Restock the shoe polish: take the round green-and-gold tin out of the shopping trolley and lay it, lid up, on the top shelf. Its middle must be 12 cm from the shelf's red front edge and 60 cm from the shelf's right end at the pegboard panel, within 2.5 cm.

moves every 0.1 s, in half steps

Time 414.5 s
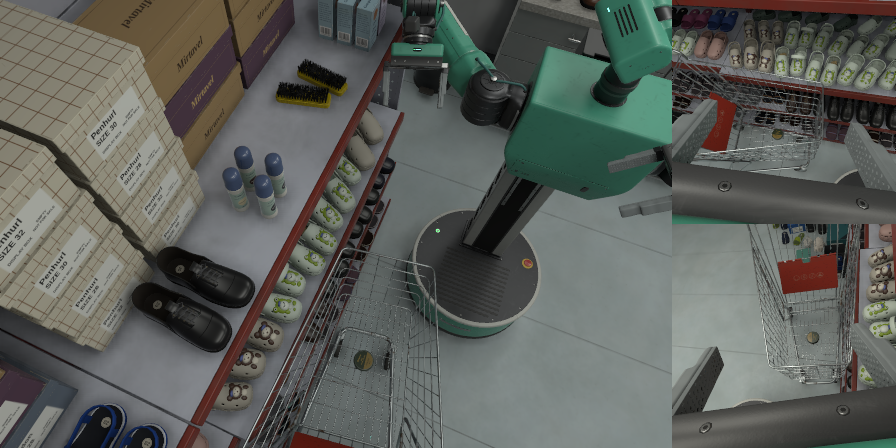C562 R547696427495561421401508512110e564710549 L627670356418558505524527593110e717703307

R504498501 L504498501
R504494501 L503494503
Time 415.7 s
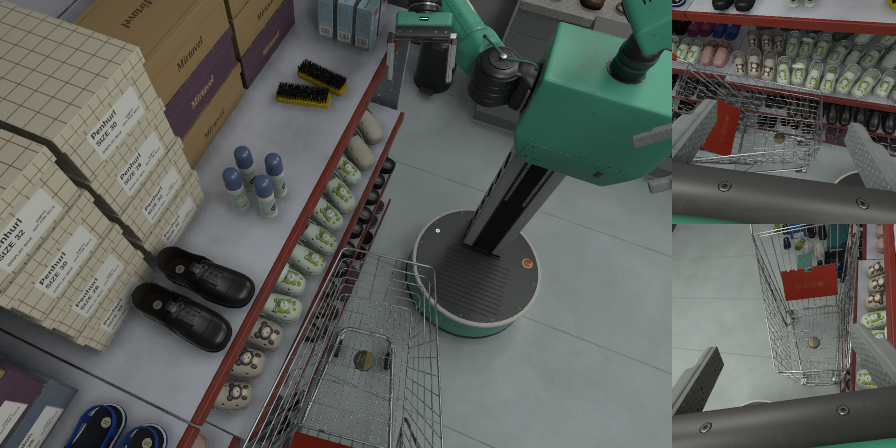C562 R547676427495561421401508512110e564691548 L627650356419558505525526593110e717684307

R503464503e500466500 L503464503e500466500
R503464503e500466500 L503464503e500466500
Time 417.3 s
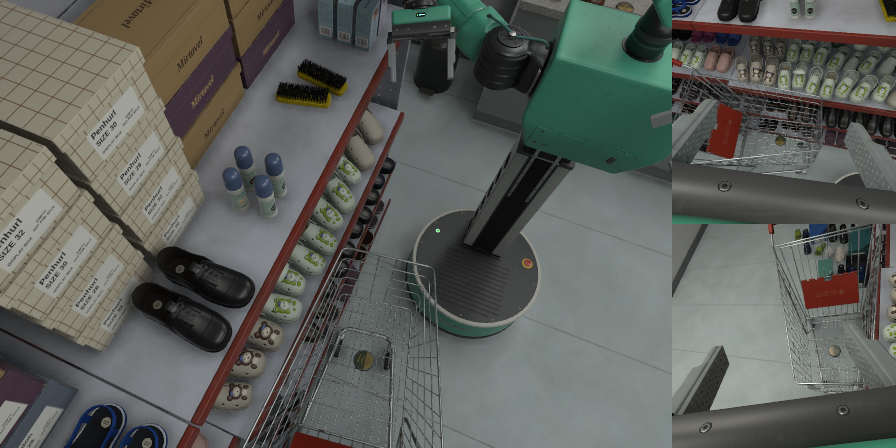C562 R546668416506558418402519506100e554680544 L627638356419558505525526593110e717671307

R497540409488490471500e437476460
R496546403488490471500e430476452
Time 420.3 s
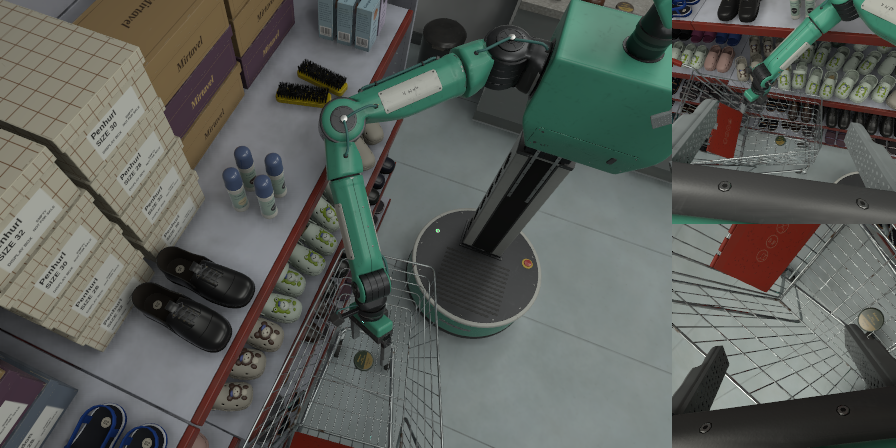C562 R526797313501589454441538572100e508698419 L627637356419558505525527593110e717670307

R496594499522524521500e543540421
R497596505520526523500e546548430
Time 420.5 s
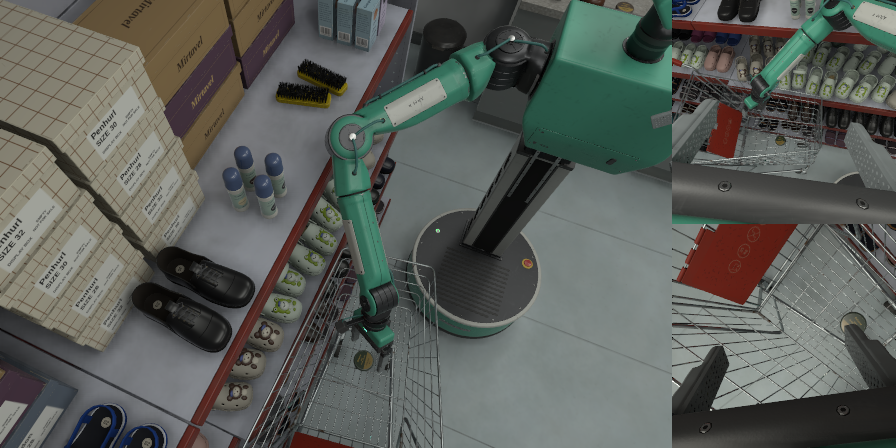C562 R526807313490592462445527579100e512702411 L627637356419558505525526593110e717670307

R500596510520526523500e554556430 L503498503
R504604519518526522500e558564437
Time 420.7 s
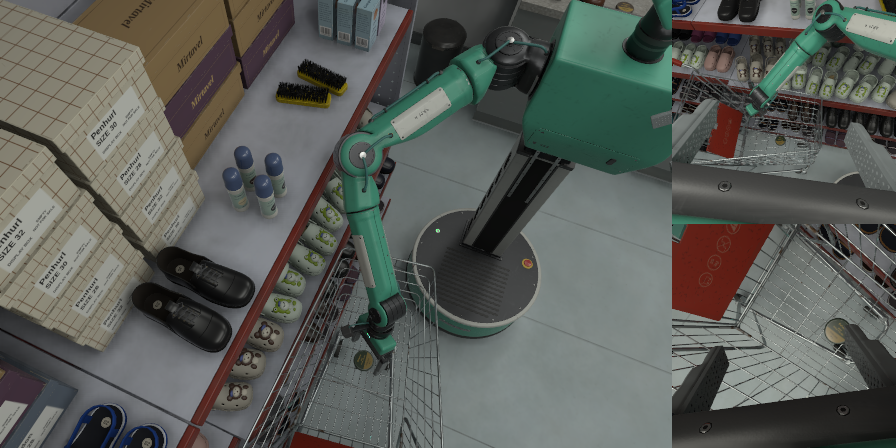C562 R525818314480593470451517586100e517708404 L627637356419558505525526593110e717670307

R507602524516524522500e563568442
R513606535514522519500e563574456
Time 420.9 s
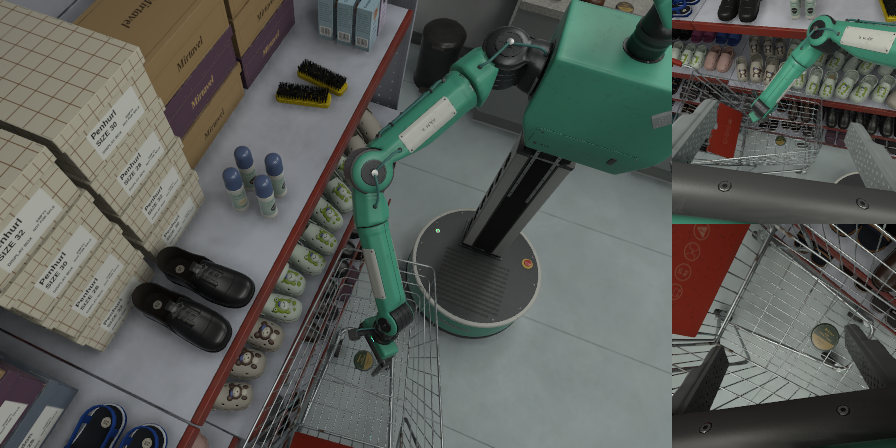C562 R526829317470593478458508590100e523715399 L627638356419558505525526593110e717670307

R516600540511518517500e558572469
R519590547508514512500e549566482
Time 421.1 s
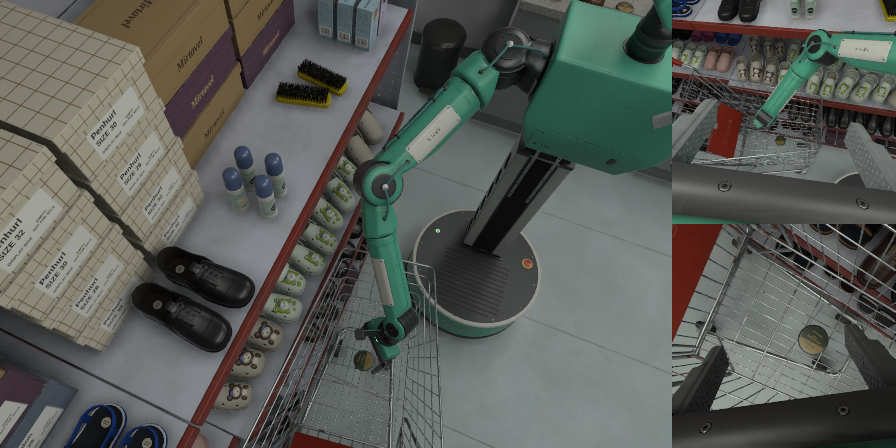C562 R528840321464592483463503593100e529722395 L628638356419558505525526593110e717670307

R519576545507510508500
R516556538
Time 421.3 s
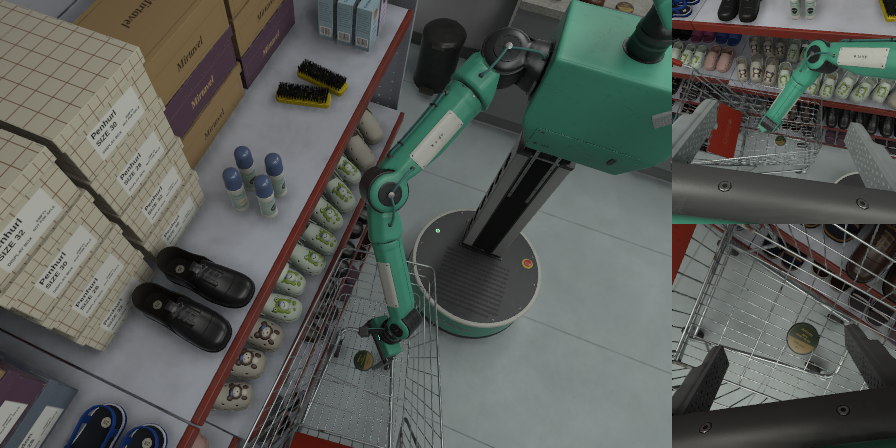C562 R529846325462591486466500594100e533728394 L627637356419558505525526593110e717670307

R512538529502502502500
R506518518
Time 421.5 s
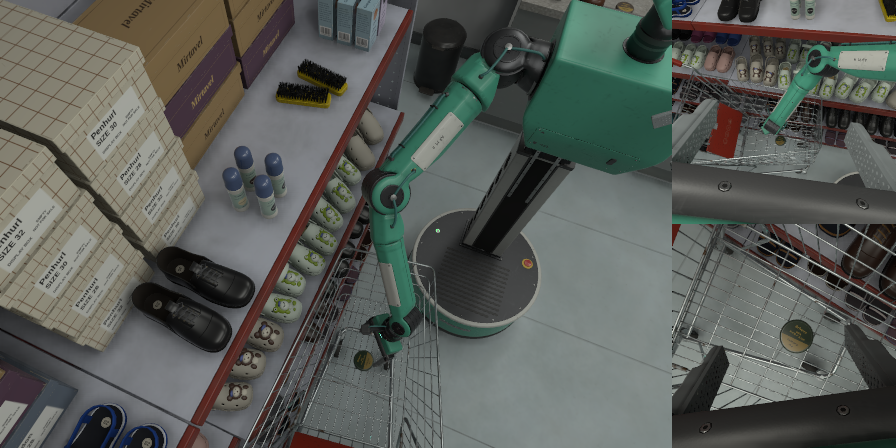C562 R531852328461591487467499594100e534731395 L627638356419558505525527593110e717670307

hold
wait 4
R502496502
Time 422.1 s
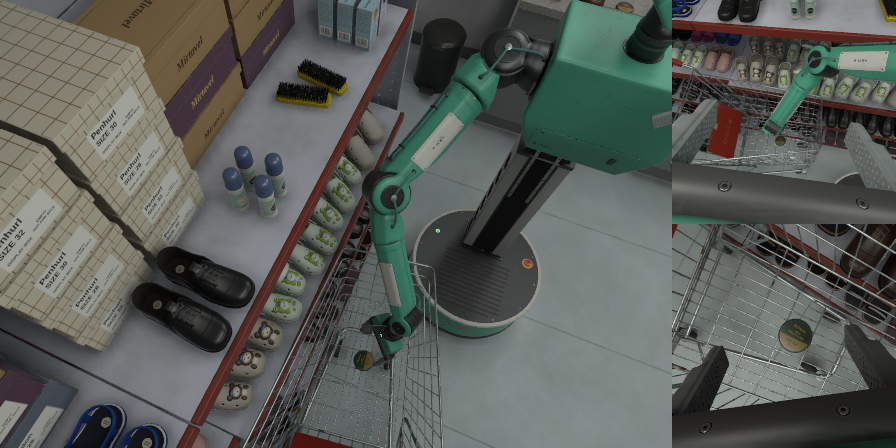C562 R531852329461591487467499594100e535732395 L627638356419558505525526593110e717670307

hold
R502496502
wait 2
R502500502 L502500502
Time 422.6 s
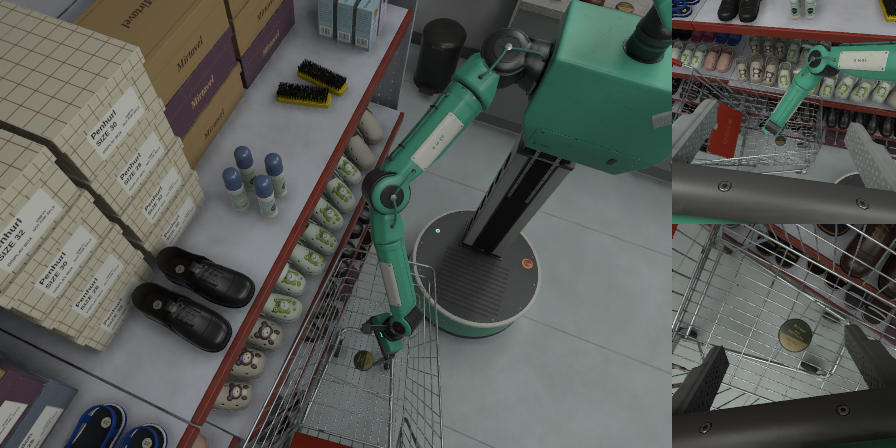C562 R531852329461591487467499594100e534731395 L627638356419558505525526593110e717670307

R502508502e505512497 L502508502e500516500
R502520502e503524497 L502520502e500528500
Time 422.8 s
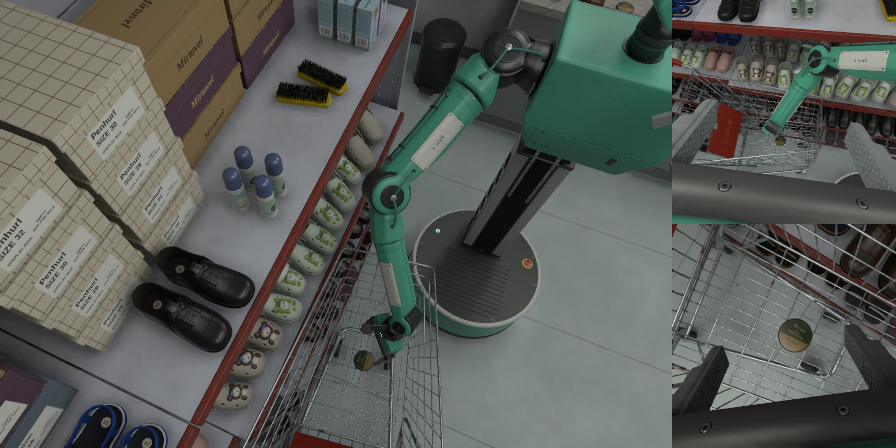C562 R531852329461591487467500594100e535732395 L627638356418558505525527593110e717671307

R500530502e502536498 L502532502e500538500
R500538502e504544499 L502540502e500546498
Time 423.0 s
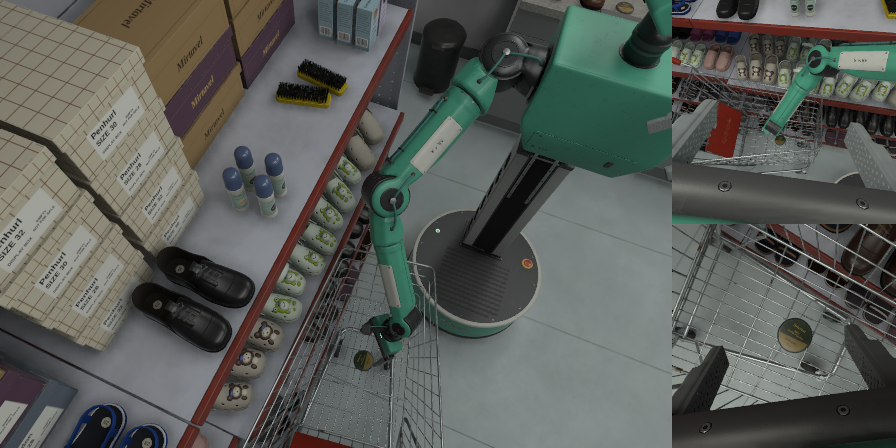C562 R531856329461591487467499594100e534736395 L627642356419558505525526593110e717675307

R500548502e509550498 L502548502e502554498
R502554500e511556496 L502554502e502558498
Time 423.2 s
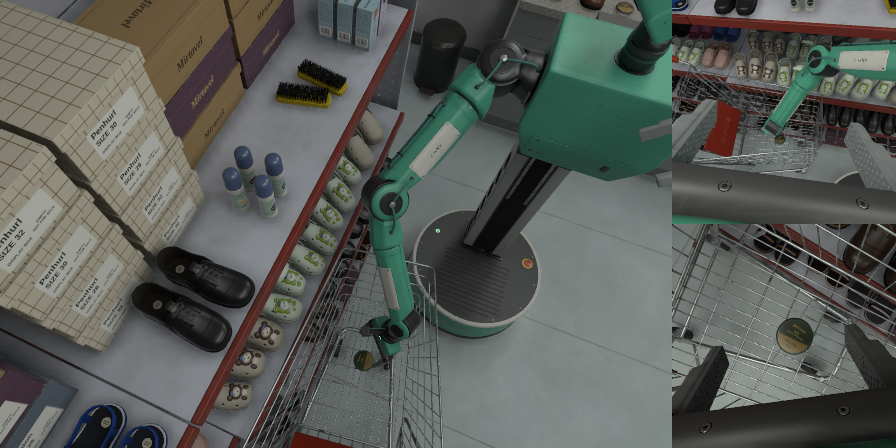C562 R531861329461591487467499594100e535741395 L627647356418558505525527593110e718680307

R502550500e509554498 L503552503e502556498
R503544503e504548499 L503544503e500552500
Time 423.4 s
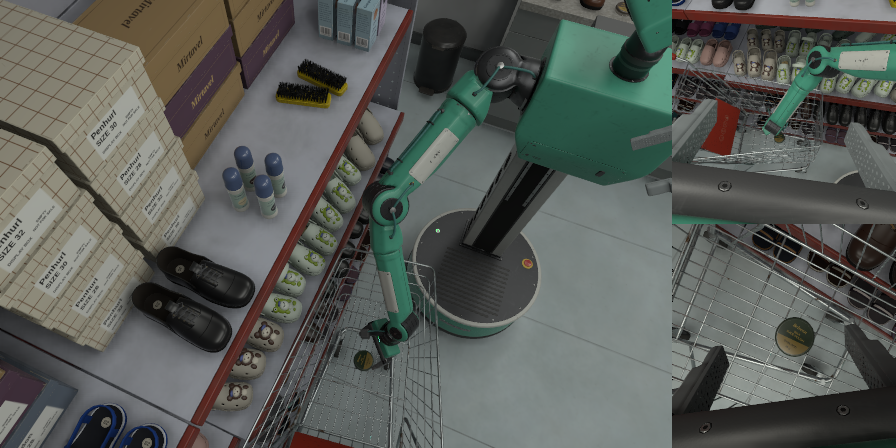C562 R531867329461591487467499594100e536746395 L627653356419558505525527593110e718686307

R502540502e502546500 L501540504e498548500
R500540502e502546500 L501542504e498548500
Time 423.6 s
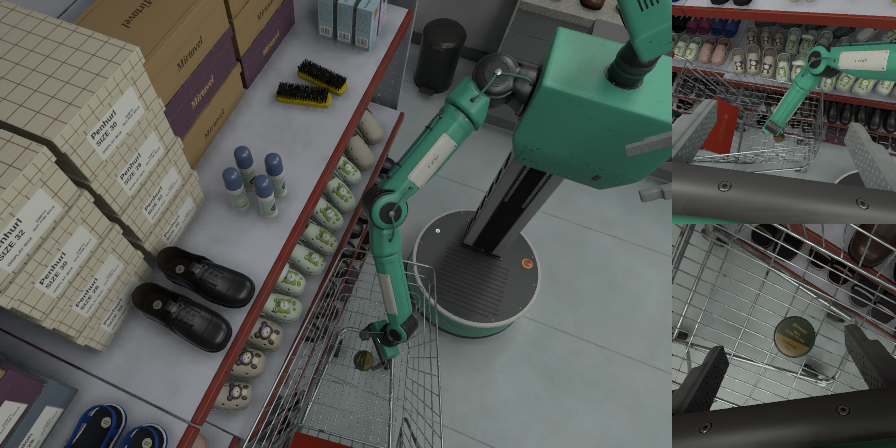C562 R531872329461591487467499594100e535751395 L628658356418558505525527593110e718690307

R500540502e502546498 L502542502e500548500
R502544502e505548497 L502544502e502550498
